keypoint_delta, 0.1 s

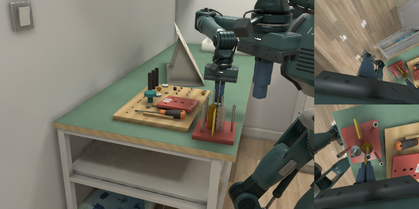R 225 398 1008, -1 100 1, -96 -1 29, 3. L 207 207 565, 0 100 0, -45 0 89, 0. Base. Camera 1310, 1 39 92, 100 -1 0

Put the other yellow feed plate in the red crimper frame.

R500504501496500501504500499 L500500500498500504502500496 B500500500
